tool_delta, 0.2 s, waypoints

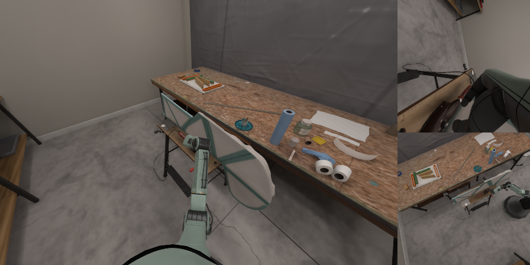R -32 689 661, 28 79 54, -87 -3 49, 18, tips 20 30 148, 20 82 150, 8 53 90, -13 48 80. Base. Head -31 40. Camera 1559, 0 65 76, 100 0 0

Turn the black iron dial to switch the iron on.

R498495515491499488501t500500500i499500500m500500500r500500500 B500500500 E496502
